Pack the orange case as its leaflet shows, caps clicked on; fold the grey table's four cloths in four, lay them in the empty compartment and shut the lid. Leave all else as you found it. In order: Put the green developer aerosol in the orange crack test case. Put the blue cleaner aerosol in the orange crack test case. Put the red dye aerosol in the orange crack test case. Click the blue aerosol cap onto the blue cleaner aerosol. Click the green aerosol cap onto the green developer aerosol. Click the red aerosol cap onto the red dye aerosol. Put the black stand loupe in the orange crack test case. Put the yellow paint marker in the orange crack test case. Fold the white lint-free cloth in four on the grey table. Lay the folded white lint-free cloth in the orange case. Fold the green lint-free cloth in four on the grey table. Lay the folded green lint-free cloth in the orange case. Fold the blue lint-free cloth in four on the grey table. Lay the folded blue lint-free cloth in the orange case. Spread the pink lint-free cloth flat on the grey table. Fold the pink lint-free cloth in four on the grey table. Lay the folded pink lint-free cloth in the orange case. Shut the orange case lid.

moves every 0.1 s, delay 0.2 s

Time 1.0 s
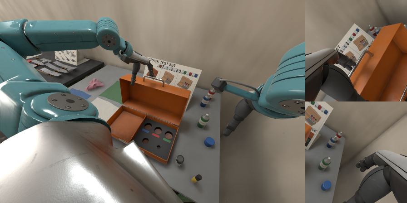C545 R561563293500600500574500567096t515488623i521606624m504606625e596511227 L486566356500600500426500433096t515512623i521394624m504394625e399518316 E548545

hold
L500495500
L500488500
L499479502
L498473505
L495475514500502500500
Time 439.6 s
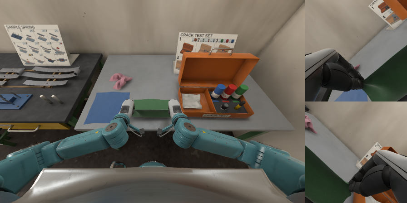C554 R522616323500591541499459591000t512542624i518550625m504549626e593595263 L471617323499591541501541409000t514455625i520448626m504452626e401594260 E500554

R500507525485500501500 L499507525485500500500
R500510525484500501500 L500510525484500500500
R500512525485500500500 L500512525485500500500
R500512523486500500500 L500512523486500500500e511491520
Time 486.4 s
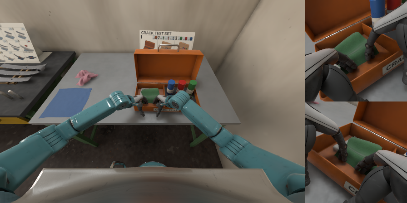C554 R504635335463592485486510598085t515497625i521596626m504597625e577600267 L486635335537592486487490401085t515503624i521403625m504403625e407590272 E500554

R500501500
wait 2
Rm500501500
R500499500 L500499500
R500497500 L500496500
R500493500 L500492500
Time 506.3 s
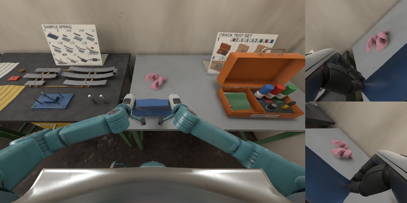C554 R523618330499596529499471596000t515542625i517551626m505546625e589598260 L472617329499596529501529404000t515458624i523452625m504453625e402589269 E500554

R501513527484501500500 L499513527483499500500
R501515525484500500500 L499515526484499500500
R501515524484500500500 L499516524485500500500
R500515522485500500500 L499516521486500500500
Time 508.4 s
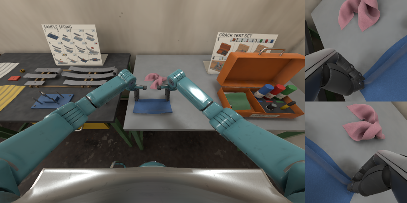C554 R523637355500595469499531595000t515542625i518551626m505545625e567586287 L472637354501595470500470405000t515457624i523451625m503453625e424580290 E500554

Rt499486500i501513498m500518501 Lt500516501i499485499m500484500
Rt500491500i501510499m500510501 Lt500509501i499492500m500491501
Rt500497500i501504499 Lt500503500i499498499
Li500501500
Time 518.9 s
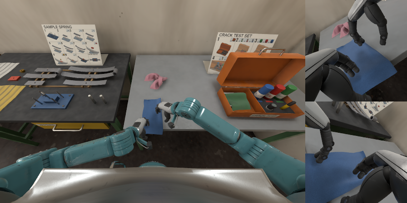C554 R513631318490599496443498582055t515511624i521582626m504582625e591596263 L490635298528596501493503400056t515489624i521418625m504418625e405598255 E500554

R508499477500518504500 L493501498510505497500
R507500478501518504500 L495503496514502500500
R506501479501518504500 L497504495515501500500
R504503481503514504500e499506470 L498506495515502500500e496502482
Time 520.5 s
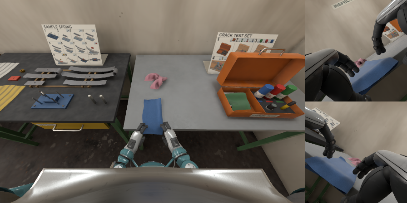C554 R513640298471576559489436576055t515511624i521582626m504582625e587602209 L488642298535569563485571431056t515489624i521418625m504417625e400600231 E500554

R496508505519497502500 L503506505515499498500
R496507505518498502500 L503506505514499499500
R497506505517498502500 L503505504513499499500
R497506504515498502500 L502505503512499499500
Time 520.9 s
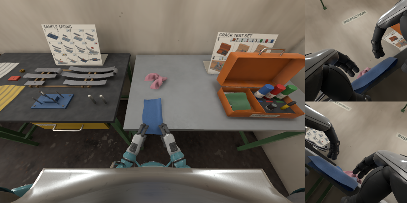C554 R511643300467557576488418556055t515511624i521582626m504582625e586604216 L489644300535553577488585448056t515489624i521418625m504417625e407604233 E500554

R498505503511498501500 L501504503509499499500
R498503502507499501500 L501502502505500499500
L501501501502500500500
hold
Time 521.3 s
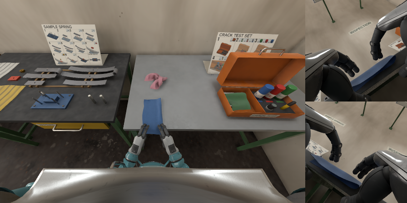C554 R510645302464540584489408539055t515511624i521582626m504582625e583606225 L490645302535540585490592461056t515489624i521418625m504417625e413606235 E500554

hold
R500500501t500502500i500498500m500498500 L500499502t500498500i500503500m500503500
R499498502t500505500m500499500 L500498503t501496500m500501500
R499496502t500503500m500498500 L500496502t500498500i500502500m500502500
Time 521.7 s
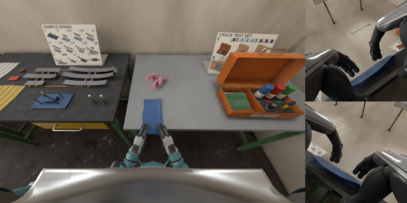C554 R510645302464539585489408537055t515511624i521582626m504582625e582607226 L490645302535539585490592462056t515488624i521418625m504418625e414606236 E500554

R499496500t500505500i500495500m500495500 L500496500t500495500i500505500m500505500
R500496499t500504500 L500496498
R500496499t500504500i500495500m500495500 L500496498t500496500i500505500m500505500
R500496499t500504500i500495500m500495500 L500496499t500496500i500505500m500505500
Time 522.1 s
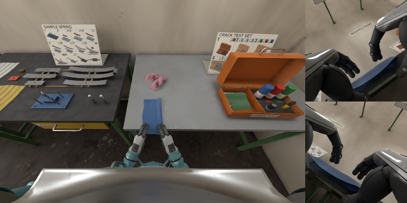C554 R509643302464539585489408538047t515516624i521578626m504578625e582607226 L490644303535539585490592462047t515484624i521422625m504422625e414606236 E500554

R500496499i500494500m500495500 L500496499t500496500m500505500
R501496498t500503500i500495500m500495500 L500496498t500496500i500504500m500505500
R501496497t500504500i500494500m500495500 L500497497t500496500i500504500m500505500
R500497497t500504500m500495500 L499497497t500496500i500504500m500505500
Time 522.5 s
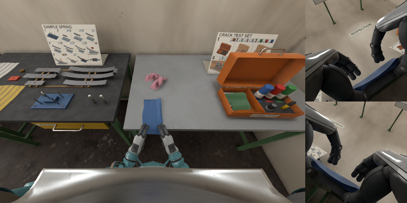C554 R509642302464539585489408538036t515520624i521571626m504572625e583606225 L490642302535539585490592462037t515480624i521428625m504428625e413606236 E500554

R500498496t500504500i500494500m500495500 L499497497t500496500i500504500m500505500
R500498496t500504500m500496500 L500497497t500496500i500504500m500504500
R501498496t500504500i500495500m500495500 L500498496t500496500i500504500m500505500
R501498496t500504500 L500498496t500495500i500504500
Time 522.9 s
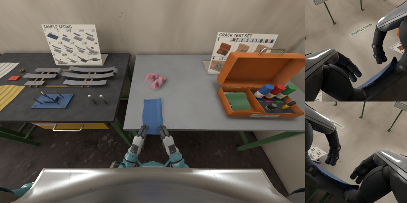C554 R510641300464539585489408538026t515525624i521565626m504566625e584606224 L490641301535539585490592462027t515475624i521433625m504434625e411605235 E500554

R500498496t500504500i500495500m500495500 L500498496t500495500i500504500m500505500
R500498496t500505500i500494500m500495500 L500499497t500495500i500505500m500505500
R500499496t500505500i500493500m500495500 L499500497t500495500i500505500m500505500
R500500496t500505500i500493499m500495500 L499500497t500495500i500505500m500505500
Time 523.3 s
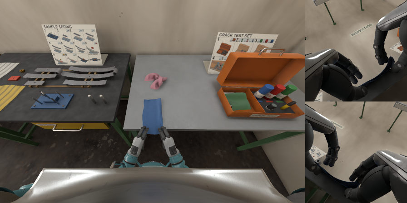C554 R510640299464539585489408538016t516529624i521560626m504560625e585606223 L490640299535539585490592462016t515470624i521438625m504439625e411605234 E500554

R500500497t500505500i500493499m500495500 L500500497t500495500i500505500m500505500
R501501498t499505500i500494499m500495500 L500501497t500495500i500505500m500505500
Rt499505500i500495500m500494500 Lt500495500i500505500m500506500
R500501499t500506500i500496499m500494500 L500501499t500495500i500505500m500506500
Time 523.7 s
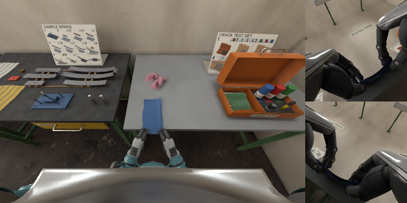C554 R510640297464539585489408538003t516535625i521552625m504554626e585605222 L489640298535539585490592462004t516464625i521444625m504446626e410605233 E500554

Rt500507500i500496499m500494500 Lt499495500i500506500m500506500
Rt500506499i500498499m500498499 Lt499492499i500507498
Rt501513496i499492497m501495497 Lt500493498i500505498m500503498
Rt502520492i498487494m501493496 Lt501484494i499509496m500506496
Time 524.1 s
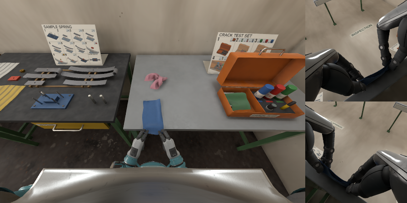C554 R510640297464539585489408537000t515536626i521550625m503549627e585605222 L489640297535539585490592462000t515463626i521447626m504451627e411605233 E500554

Rt502525490i498483493m501491496 Lt502476491i498513495m501509495
Lt502473490i498514494m501510495
hold
hold
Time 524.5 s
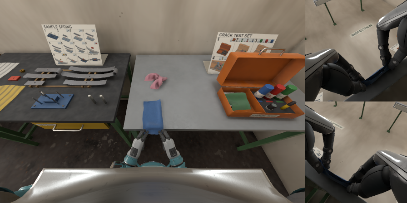C554 R510640297464539585489408538000t514537625i520550625m504548626e585605222 L489640297535539585490592462000t515463626i521451625m505451626e411605233 E500554

hold
hold
hold
hold
R500494503498500500500 L500494503498500500500
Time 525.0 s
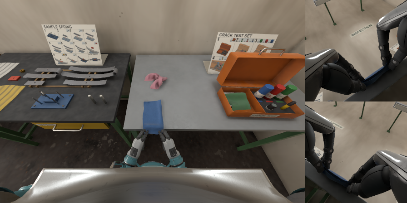C554 R510640297464539585489408538000t514537625i520549625m503547626e585605222 L489640297535539585490592462000t515461626i521450626m505451626e411605233 E500554

R500487506495500500500e506496492 L499487506495500500500
R500480510492500499500e508495489 L499480510492500500500
R500475513491500499500e507495488 L499475512491500500500
R500471516490500500500 L499471515490500500500
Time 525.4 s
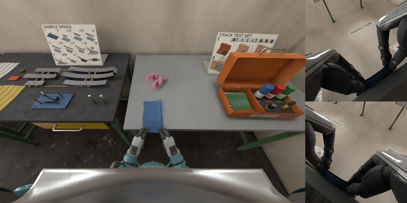C554 R510637299464543583489410542000t514537625i520549625m503547626e586605220 L489637299535543583490590458000t515461626i521450626m505451626e409604233 E500554

R500470518489500500500 L499469518490500500500
R499470519489500500500 L499469519489500500500
R499470519489500500500 L499470519489500500500e493496508
R500470518490500501500 L499472518490500499500e495496512
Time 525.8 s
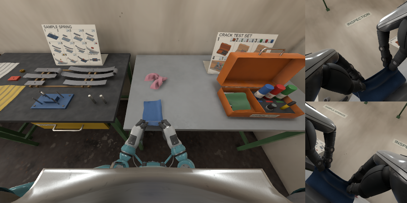C554 R509625306464556575489418555000t515537625i520549625m503547626e587603215 L489625306535555576490583445000t515461626i521450626m505451626e403602232 E500554

R500472517492500501500 L499475517491500499500e497497514
R500474517492500500500 L499476517491500500500e498497517
R499474519490500500500 L499474519491500500500e499496524
R499472520489500500500 L499471520490500500500e500495530
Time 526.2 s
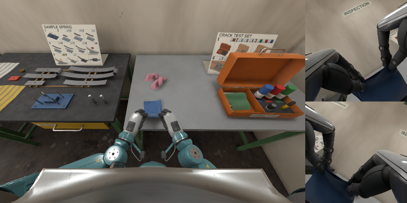C554 R509614313464565567489426566000t515537625i520549625m503547626e582605213 L489614313536565567490574433000t515461626i521450626m505451626e401600237 E500554

R499471520489500499500 L498470521489500500500e501493534
R499471521489500499500 L499471521489500500500e503491536
R499471521489500500500 L499471522489500500500e504489538
R499471522489500500500 L499472522489500500500e506487538
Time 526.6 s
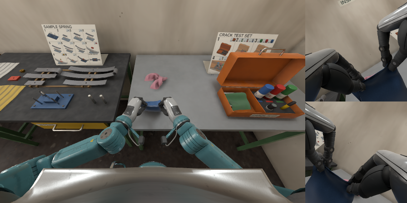C554 R509602321465575556489437577000t515537625i520549625m503547626e587605234 L488602321536574556490563423000t515461626i521450626m505451626e400598249 E500554

R499472523489500500500 L499472523490500500500e507485538
R499473524490500500500 L498473524490500500500e507482537
R499474525490500500500 L498474524490500500500
R500473525490500500500 L499474525490500500500
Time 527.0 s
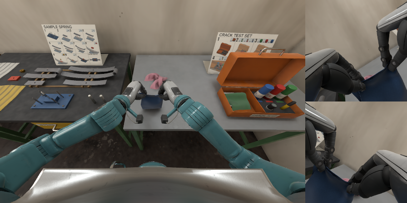C554 R508591330465583544489450586000t515537625i520549625m503547626e583603254 L488591330536582545490551414000t515461626i521450626m505451627e403593264 E500554

R500474526490500500500 L499474526490500500500
R499474526491500500500 L499474526491500500500
R499474526491500500500 L498475526491500500500
R499475526491500500500 L498475525491500500500
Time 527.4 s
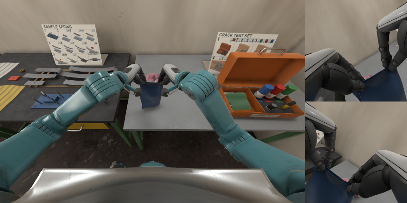C554 R508580340465588531489463592000t515537625i520549625m503547626e576596273 L487580340536588532490538408000t515461626i521449626m505451627e407584279 E500554

R499475526491500500500e494467533 L499475526490500500500
R499475525491500501500e500463532 L499475525491500500500
R500477524491500500500e502462528 L499476524492500500500
R500480521492500500500e502465523 L499480521493500500500
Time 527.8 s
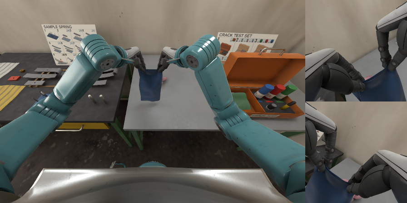C554 R507570350465592519488475596000t515537625i520549625m503547626e571585287 L487570350536591519490524403000t515461626i521450626m505451626e412575290 E500554

R500483517494500500500e499474516 L499484517494500500500
R500489511e497485509 L499490511496500500500
R500495506499501500500 L499495505
hold
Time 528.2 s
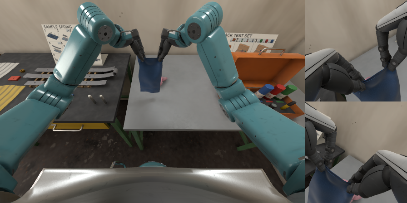C554 R507562358465593509488486598000t515537625i520549625m503548626e571570297 L487562358536593510490514402000t515461626i521450626m505451627e417565297 E500554

hold
hold
hold
hold
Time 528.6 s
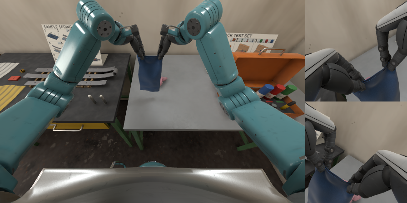C554 R507561359465593509489487598000t515537625i520549625m503548626e570569298 L487561359536593509490514401000t515461626i521449626m505451627e418564298 E500554

hold
hold
hold
hold
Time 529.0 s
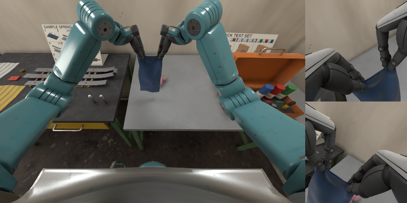C554 R507561359465593509489486598000t515537625i520549625m503548626e570569298 L487561359536593509490514402000t515461626i521449626m505451627e418564298 E500554

hold
hold
hold
hold
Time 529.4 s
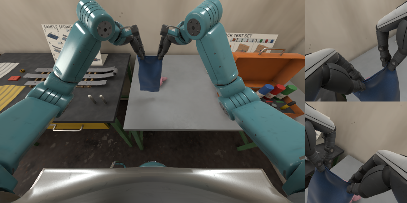C554 R507561359465593509489486598000t515537625i520549625m503548626e570569298 L487561359536593509490514402000t515461626i521449626m505451627e418564298 E500554

hold
hold
hold
hold
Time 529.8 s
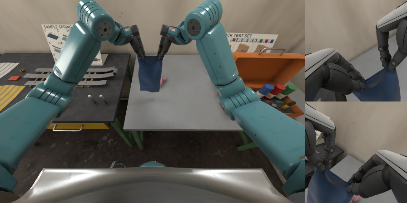C554 R507561359465593509489486598000t515537625i520549625m503548626e570569298 L487561359536593509490514401000t515461626i521449626m505451627e418564298 E500554

hold
hold
B500497500
B500491500
B500484500
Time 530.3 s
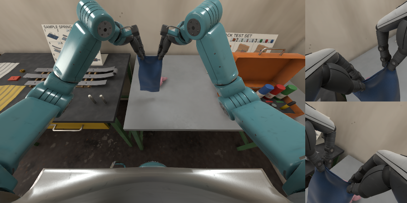C554 R507561359465593509489486598000t515537625i520549625m503548626e570569298 L487561359536593509490514402000t515461626i521449626m505451627e418564298 E500554

B500477500
B500469500
B500462501
B500457501
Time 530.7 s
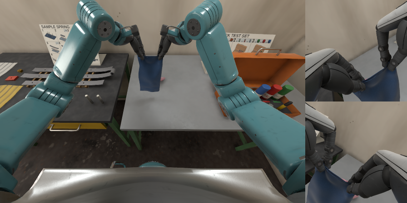C554 R507561359465593509489486598000t515537625i520549625m503548626e570569298 L487561359536593509490514402000t515461626i521449626m505451627e418564298 E500554

B500451500
B500446500
B500441500
B500437501
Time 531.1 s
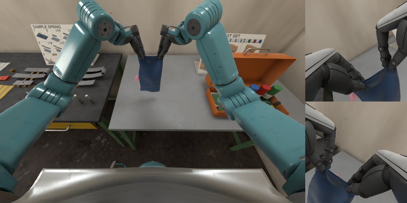C554 R507561359465593509489486598000t515537625i520549625m503548626e570569298 L487561359536593509490514402000t515461626i521449626m505451627e418564298 E500554

B500434501
B499432500
B499431500
B500430501
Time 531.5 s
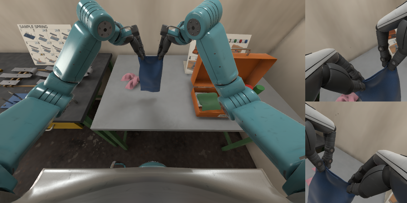C554 R507561359465593509489486598000t515537625i520549625m503548626e570569298 L487561359536593509490514402000t515461626i521449626m505451627e418564298 E500554

B500430501
B500431500
B500433500
B500435501
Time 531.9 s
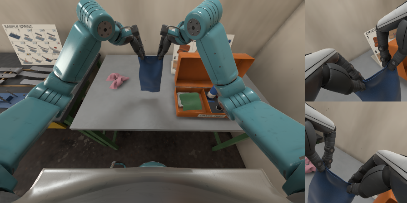C554 R507561359465593509489486598000t515537625i520549625m503548626e570569298 L487561359536593509490514402000t515461626i521449626m505451627e418564298 E500554

B500439501
B500443500
B500447500
B500452501
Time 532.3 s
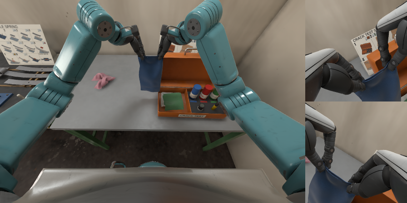C554 R507561359465593509489486598000t515537625i520549625m503548626e570569298 L486561359536593510490514402000t515461626i521449626m505451627e417564298 E500554

B500458501
B500465500
B500472500
B500479500
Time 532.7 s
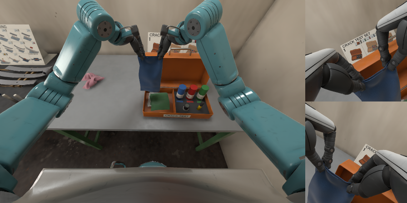C554 R507561359465593509489486598000t515537625i520549625m503548626e570569298 L486561359536593510490514401000t515461626i521449626m505451627e417564298 E500554

B500486500
B500493500
hold
hold
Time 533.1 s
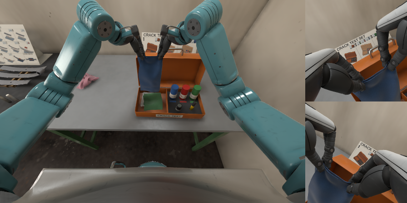C554 R507561359465593509489486598000t515537625i520549625m503548626e570569298 L486561359536593510490514401000t515461626i521449626m505451627e417564298 E500554

hold
hold
hold
R500500500
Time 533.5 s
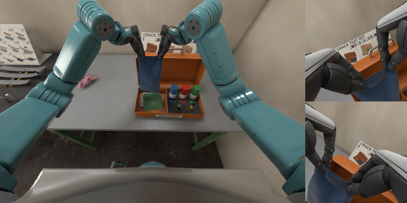C554 R507561359465593509489486598000t515537625i520549625m503548626e570569298 L487561359536593510490514402000t515461626i521449626m505451627e418564298 E500554

hold
L500500500
hold
hold
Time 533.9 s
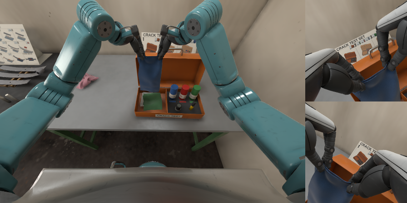C554 R507561359465593509489486598000t515537625i520549625m503548626e570569298 L487561359536593509490514402000t515461626i521449626m505451627e418564298 E500554

hold
R500500502 L500500502
R501500504e505496501 L500501504
R501500505e505495502 L501501505
